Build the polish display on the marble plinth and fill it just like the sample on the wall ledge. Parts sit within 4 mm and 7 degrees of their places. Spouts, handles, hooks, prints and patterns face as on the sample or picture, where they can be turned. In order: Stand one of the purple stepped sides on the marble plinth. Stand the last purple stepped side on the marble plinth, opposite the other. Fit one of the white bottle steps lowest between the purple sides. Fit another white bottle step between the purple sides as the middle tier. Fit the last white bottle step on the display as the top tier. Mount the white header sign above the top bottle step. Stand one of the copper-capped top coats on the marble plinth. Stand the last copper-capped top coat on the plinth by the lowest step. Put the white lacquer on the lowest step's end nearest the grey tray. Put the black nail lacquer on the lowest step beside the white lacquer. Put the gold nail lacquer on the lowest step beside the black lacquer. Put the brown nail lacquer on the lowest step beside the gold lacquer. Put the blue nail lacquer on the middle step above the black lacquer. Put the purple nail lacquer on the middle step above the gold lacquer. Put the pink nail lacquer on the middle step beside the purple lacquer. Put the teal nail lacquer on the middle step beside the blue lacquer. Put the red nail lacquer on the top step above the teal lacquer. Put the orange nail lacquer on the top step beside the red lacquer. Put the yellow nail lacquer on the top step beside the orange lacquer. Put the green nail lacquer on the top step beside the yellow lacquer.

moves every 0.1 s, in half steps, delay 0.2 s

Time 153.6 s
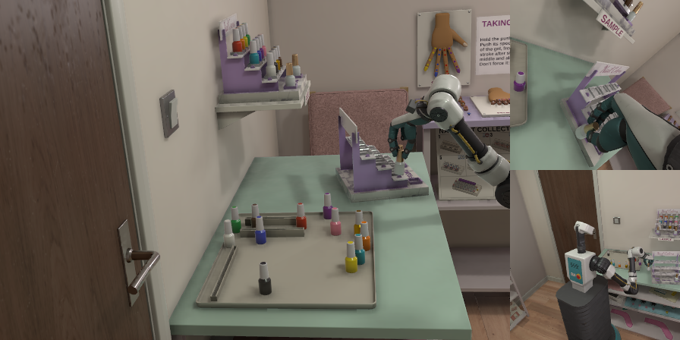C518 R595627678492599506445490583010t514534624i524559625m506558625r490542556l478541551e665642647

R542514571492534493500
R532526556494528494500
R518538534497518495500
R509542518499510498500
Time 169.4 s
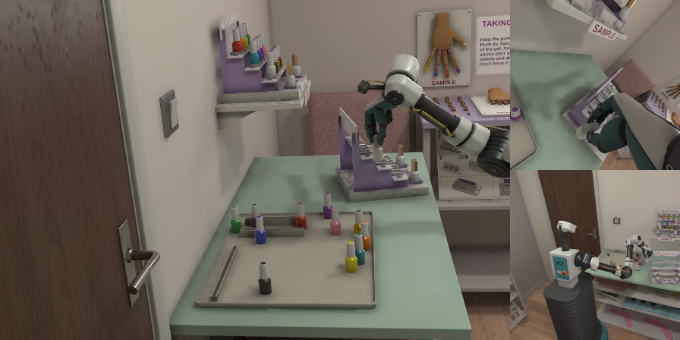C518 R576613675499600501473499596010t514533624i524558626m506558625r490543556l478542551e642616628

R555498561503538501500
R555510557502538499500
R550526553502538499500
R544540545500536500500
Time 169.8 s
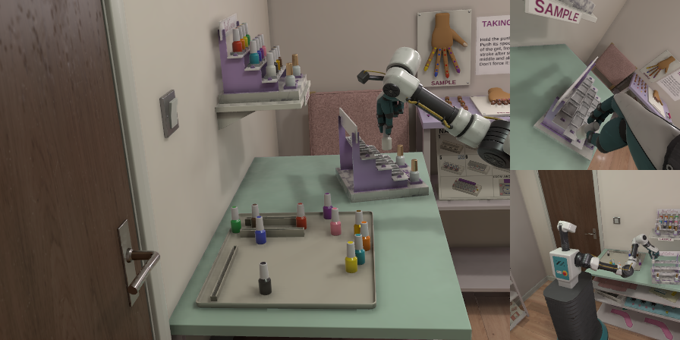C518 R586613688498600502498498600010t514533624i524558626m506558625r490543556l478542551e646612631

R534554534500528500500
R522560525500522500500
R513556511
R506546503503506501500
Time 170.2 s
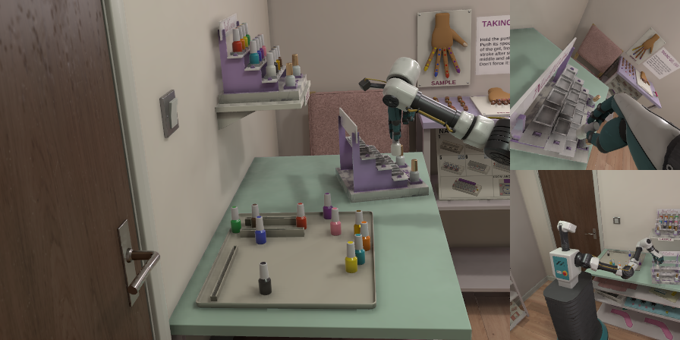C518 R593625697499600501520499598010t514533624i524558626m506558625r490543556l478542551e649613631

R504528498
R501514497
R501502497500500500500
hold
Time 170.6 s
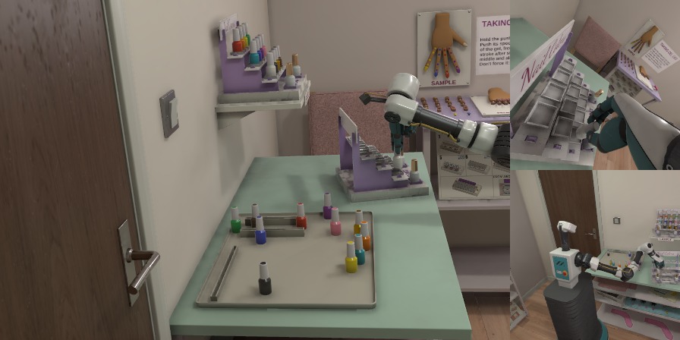C518 R593631697499600503522498598010t514533624i524558626m506558625r490543556l478542551e652615631

hold
R503496496
hold
hold
hold
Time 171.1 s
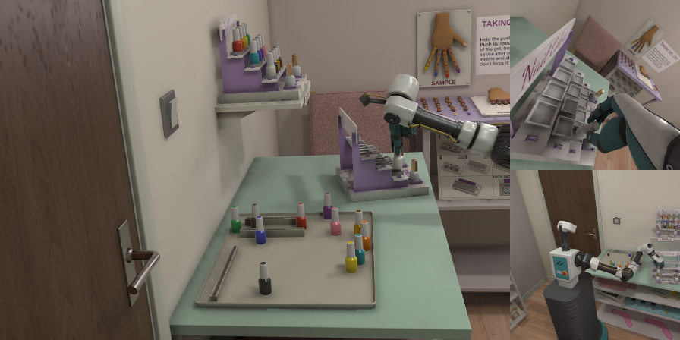C518 R593631697499600502522498598010t514533624i524558626m506558625r490543556l478542551e652615631

R500498496
R497500495
R494502492503498501500
R494504494
R498506496
R501508497
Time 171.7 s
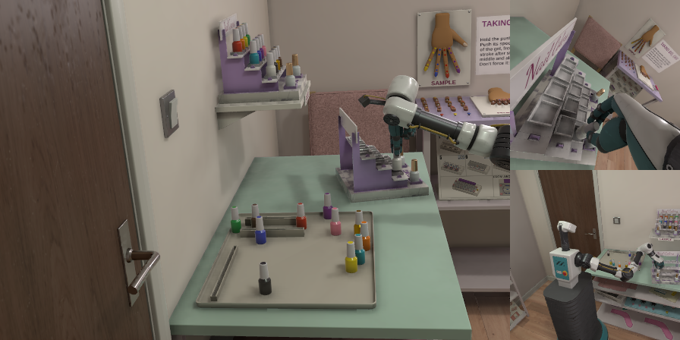C518 R592632696499600503521497598010t514533624i524558626m506558625r490543556l478542551e652616630

R503508496
R503508496
hold
hold
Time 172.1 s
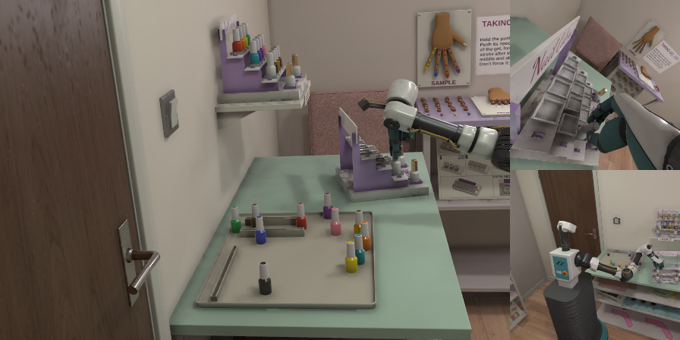C518 R592635696499600503521497598010t514533624i524558626m506558625r490543556l478542551e652617630

hold
Rt503512496i498491496m500496498
hold
hold
hold
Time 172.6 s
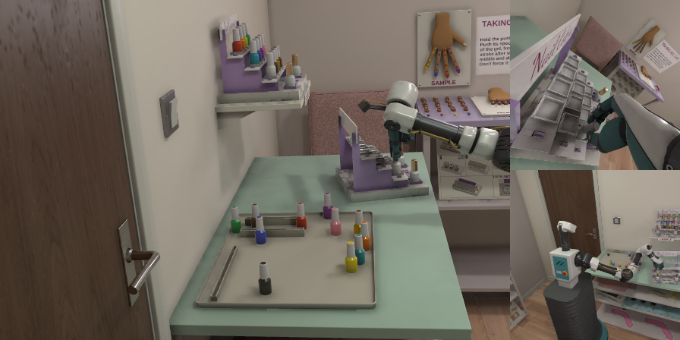C518 R592635696498600503521497598010t514533624i524558626m506558625r490543556l478542551e652617630

Rt502510497i498493497m500497499
Rt501504499i499497499m500499500
Rt500499500i500501500m500501500
Rt500497500i500503500m500503500
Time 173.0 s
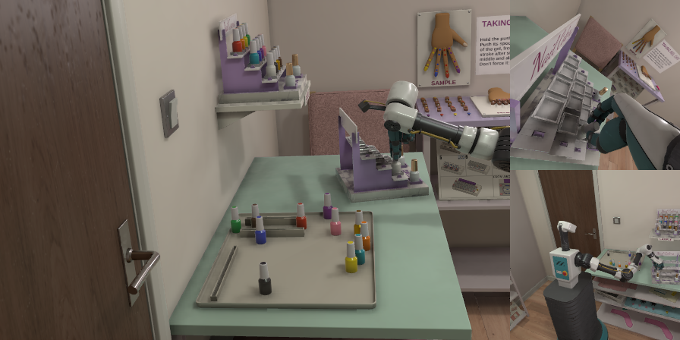C518 R592635696499600503521497598011t515532624i524559626m506559625r490543556l478542551e652617630

R501498497t500495500i500504500m500505500
Rt500495500i500507500m500506500r500498504l500499501
Rt500498500i500505500r500499504l501498505
Rr500497504l500499504
R504494498t501501500r500499505l500499503
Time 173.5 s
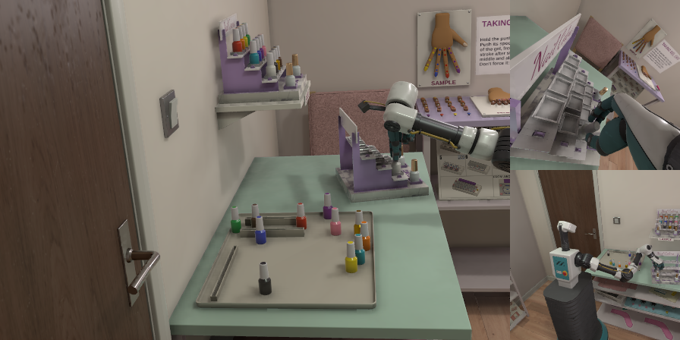C518 R592635696499600503521497598022t514527624i524565626m506565625r490542558l478541552e652618630

R503478496r500499505l500500502
R502462495500498500500r500501503
R493446483500492500500r500500502l501500502
R484442470500486500500i500499500
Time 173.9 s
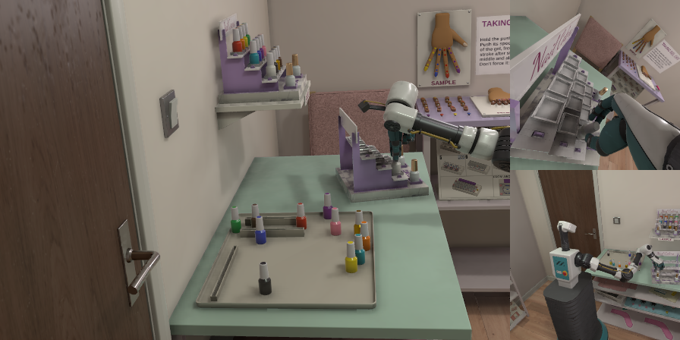C518 R592633696498600503521497598023t515528624i524566625m506566625r490540564l478540556e652616630

R471448450500476500500l500500502
R460458433500466500500
R454474422500460500500
R450482418497460499500
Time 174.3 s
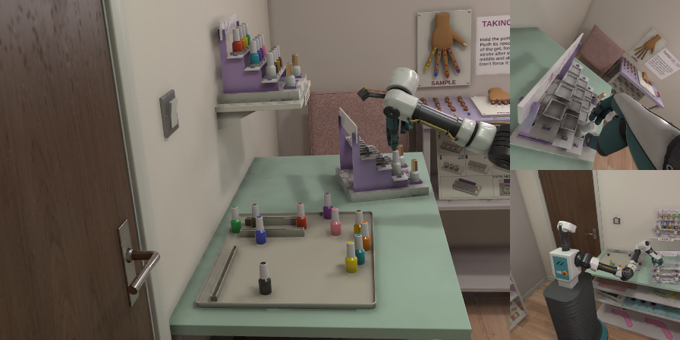C518 R588624690498600503509497600022t515528624i524566625m506566625r490540566l479540558e650615631

R447492417497460499500l501499501
R444496414498460501500
R443500413500458500500
R442502411500458500500
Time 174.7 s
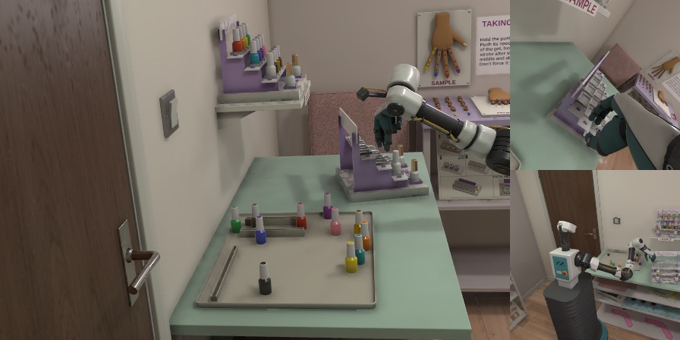C518 R578621674498600502482498598022t515528624i524565625m506566625r490540566l479539560e646620627

R442506411500460500500
R440508412498460501500
R437506411498460501500
R437506411499460498500
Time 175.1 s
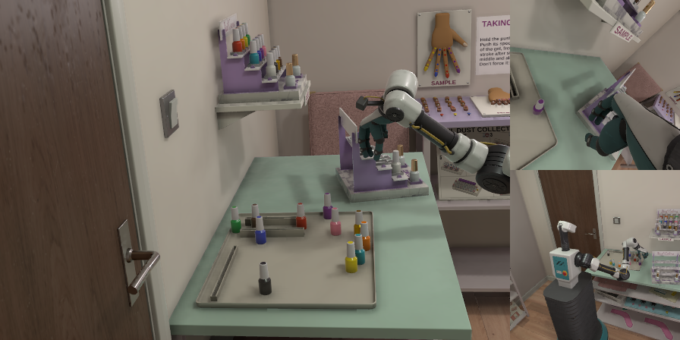C518 R566623657498600502455498589022t515528624i524565625m506566625r490540566l479539560e636629618

R436506409500460500500
R435506410500458500500
R434504408500458500500
R431500408500460500500
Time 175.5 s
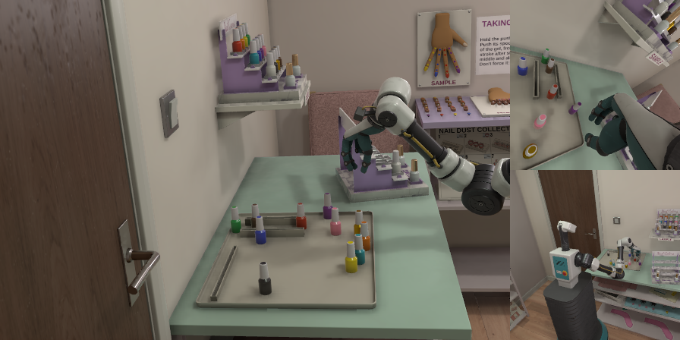C518 R553625639498600500432498574022t515528624i524565625m506566625r490540566l479539560e623635604

R430500406500460500500
R428498407500460500500
R428496407500460500500
R426494408500460500500
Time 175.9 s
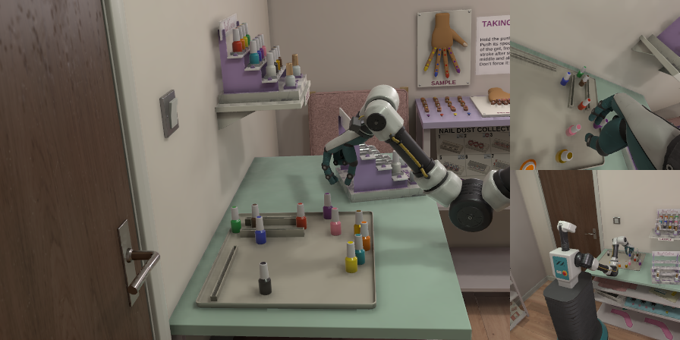C518 R539626621498600500414499552022t515528624i524565625m506566625r490540566l479539560e610635587

R426492408500460500500
R427494409500460500500
R429494408500458500500
R430496410500458500500
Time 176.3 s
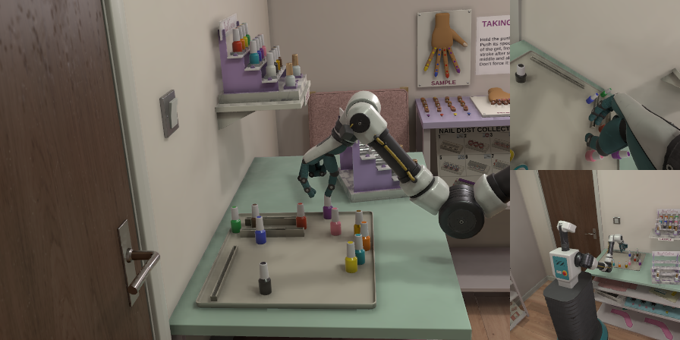C518 R525625604499600500404499527022t515528624i524565625m506566625r490540566l479539560e600630574

R433498411501460502500
R436502416501460502500
R441508418500460500500
R446512424500460500500
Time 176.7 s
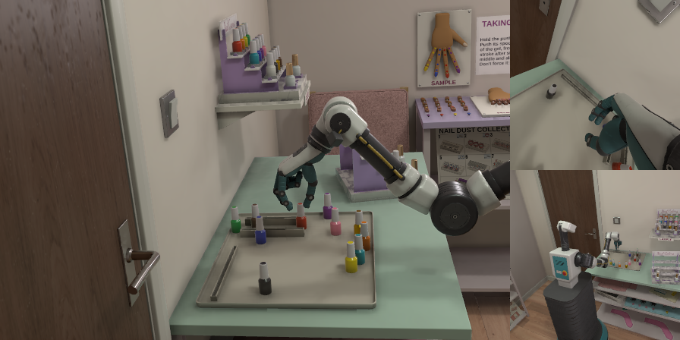C518 R511625586500600500400500499022t515528624i524565625m506566625r490540566l479539560e593623564

R452518426498460501500
R456522428499460503500
R461528435501460502500
R465534437501460502500
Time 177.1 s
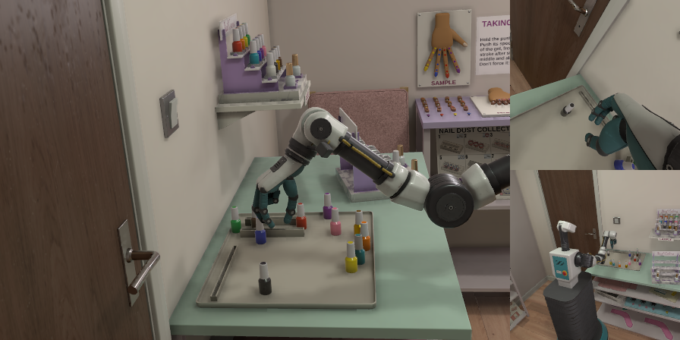C518 R500629571500600499404500471022t515528624i524565625m506566625r490540566l479539560e589616559

R471538450500468500500
R481536465500478500500
R492524480501488502500
R499512489499494503500
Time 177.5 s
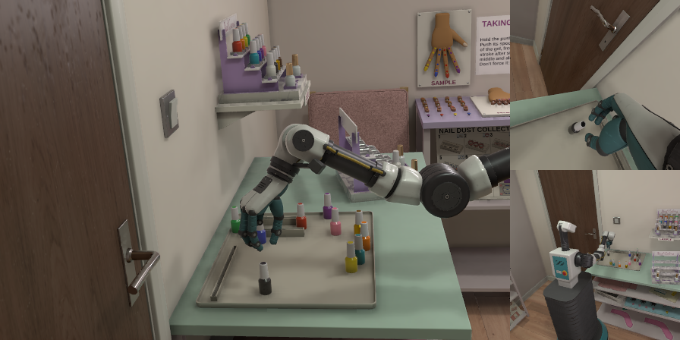C518 R493636561501600500414500449022t515528624i524565625m506566625r490540566l479539560e586609557

R503504496
R502500499500500500500
R502498499
hold
